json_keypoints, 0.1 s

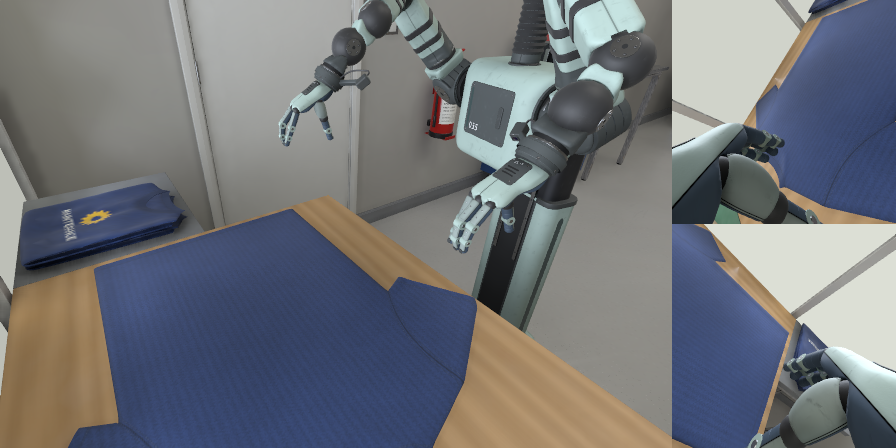R 560 -46 256, 0 0 -100, 100 0 0, 81, tips 13 -10 103, 18 89 104, 3 90 105, -11 90 102. L 409 351 219, 0 0 -100, -100 0 0, 81, tips 13 10 103, 18 -89 104, 3 -89 105, -11 -90 102. Base. Camera 775 708 517, -30 -80 -52, -94 35 0
{"right": {"points": [560.6, -46.1, 376.2, 510.1, -46.1, 256.3, 610.7, -46.1, 256.1], "thumb": [12.5, -10.3, 103.3], "index": [17.8, 89.0, 104.3], "middle": [3.3, 89.6, 105.3], "ring": [-10.6, 89.9, 102.2]}, "left": {"points": [409.7, 350.9, 339.1, 359.2, 350.9, 219.2, 459.8, 350.8, 219.0], "thumb": [12.6, 10.3, 103.3], "index": [17.8, -89.0, 104.3], "middle": [3.4, -89.5, 105.3], "ring": [-10.6, -90.1, 102.1]}, "base": [0.0, 0.0, 0.000]}

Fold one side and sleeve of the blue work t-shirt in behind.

{"right": {"points": [560.4, -45.3, 376.3, 510.0, -45.3, 256.3, 610.6, -45.3, 256.2]}, "left": {"points": [409.6, 351.6, 338.9, 359.2, 351.5, 218.9, 459.8, 351.5, 218.8]}, "base": [7.8, -26.8, 0.104]}
